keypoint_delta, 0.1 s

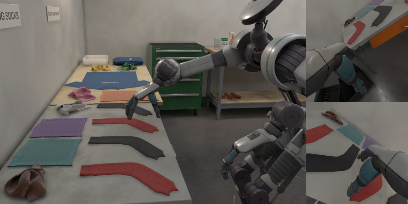R -41 486 1320, 0 100 0, -99 0 -12, 119, tips 21 -13 152, 30 129 154, 6 130 155. L 329 542 904, 0 100 0, 99 0 11, 119, tips 21 13 152, 30 -129 154, 6 -130 154. Base. Camera 1394, 0 30 95, 100 -1 0

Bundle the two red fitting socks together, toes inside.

R478502512492500499510500502t500512503i500492502m500494500 L448486499493499492510501507t500488503i500508502m500506500 B500500500
